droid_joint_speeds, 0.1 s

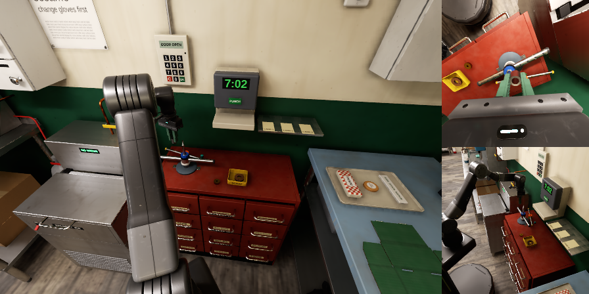R joints 15 53 51 0 75 46, 676 -230 217, 0 0 -100, 87 49 0, 21. Torso joints 482. Base. Camera -93 -45 756, 68 -40 -62, -51 -86 0

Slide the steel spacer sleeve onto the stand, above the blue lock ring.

[0.13, 0.07, -0.12, 0.00, 0.05, -0.13, 1.00, 0.000, 0.000, 0.000, 0.00]
